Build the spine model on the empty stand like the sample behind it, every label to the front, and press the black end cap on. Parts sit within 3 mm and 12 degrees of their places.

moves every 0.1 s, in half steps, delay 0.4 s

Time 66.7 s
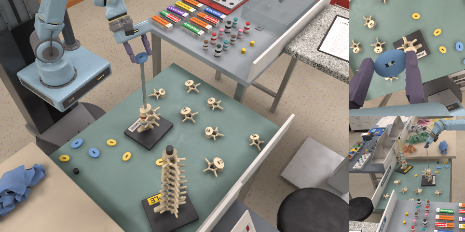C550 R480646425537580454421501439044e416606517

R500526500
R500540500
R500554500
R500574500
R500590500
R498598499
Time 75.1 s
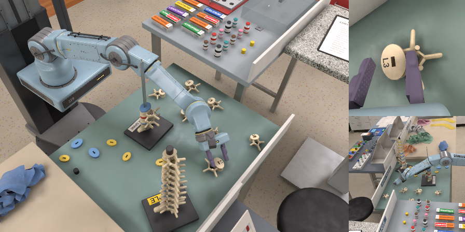C550 R547730386535564432411501455044e463671461

R500500500
R499498502498498499500
R498490506
R493478512497498497500
R481460529497494495500
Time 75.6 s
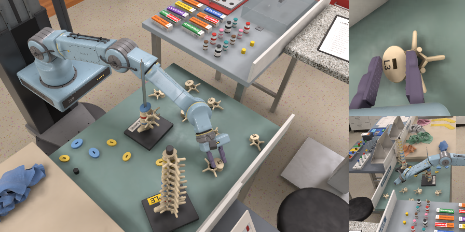C550 R547731386535564432410501455032e463671460

R469450547495488496500
R459438562494484495500
R452440567494484495500
R453444565495484496500
R457450561497486497500
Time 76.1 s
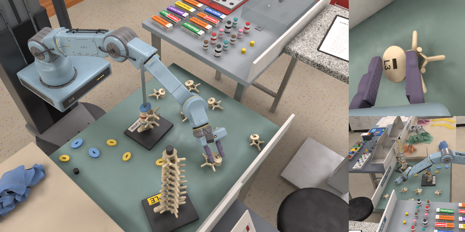C550 R543723392541560432413502450032e462657469

R460452558497486497500e494470604
R455442567497482497500
R451436571495478496500
R450436573495476496500e456448575
R452434577495474496500
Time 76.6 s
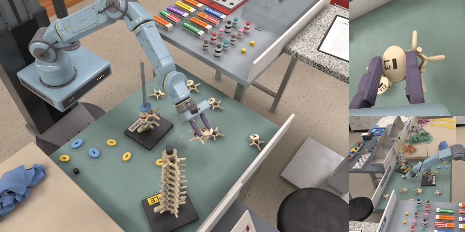C550 R531708410554556437422503437032e460641499

R453432572497474497500
R453430572497472497500
R454422571498468499500
R462424562498466499500
R468424551500464500500
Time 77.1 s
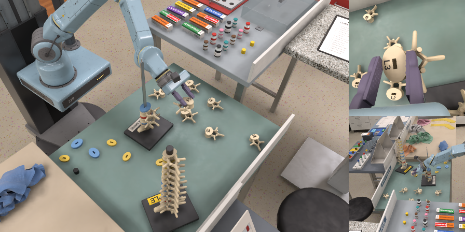C550 R517691430569552449439504421032e447626519

R477430540499464502500
R484434526500466503500
R493436515500466503500
R501440506500464503500
R504442498499462504500
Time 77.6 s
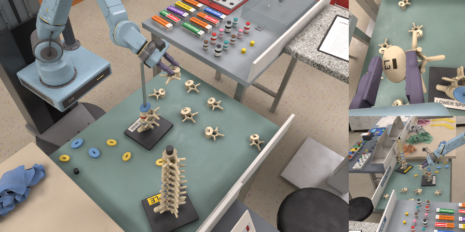C550 R507671446582551472466503406032e418606514

R510444488498460506500
R515450479497458510500
R517460473497458510500
R520470470495456509500
R522478464491454508500
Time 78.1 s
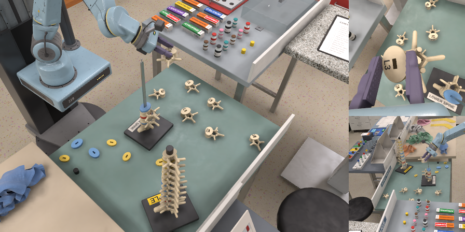C550 R506654447584554500499502400032e411603504

R522488461491452508500
R515494463491452508500
R504498467491452505500
R489496475493454502500
R472490484499456502500
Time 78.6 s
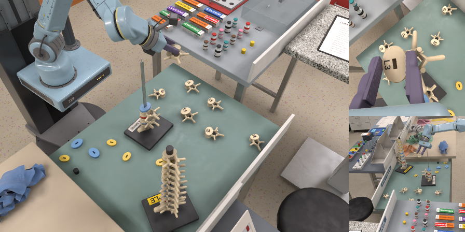C550 R511647438572563530540497409032e427612489

R454478496504464501500
R442470504507472501500
R444468511507482501500
R457474511507488501500
R472482508507492501500
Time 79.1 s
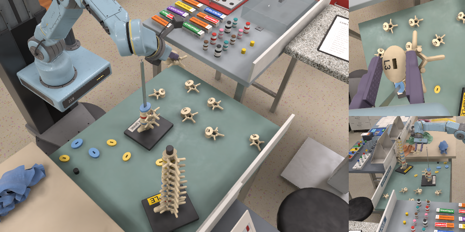C550 R506644432553567552574495433032e430620470

R485490506
hold
hold
R500500500
hold
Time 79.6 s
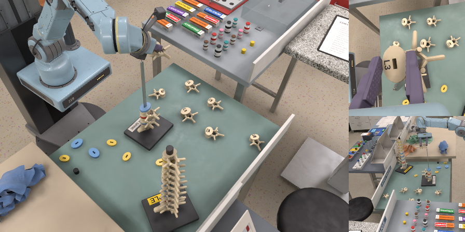C550 R495639434546564561580499441032e425617468

R497500497
R488502493
R476502485502500501500
R467502477
R468504476
R477508484
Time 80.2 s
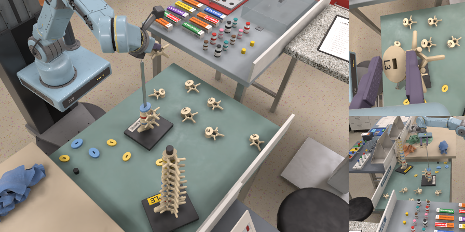C550 R495638434546564561580499441032e424617468

R486512491
R495512496
R498510499
R500510500
R500508500e506502508
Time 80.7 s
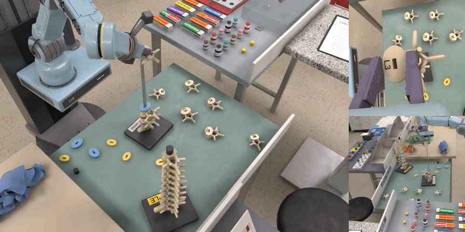C550 R487640429546564562580500441032e420616466

R500504500
hold
hold
R500500500
R500504500
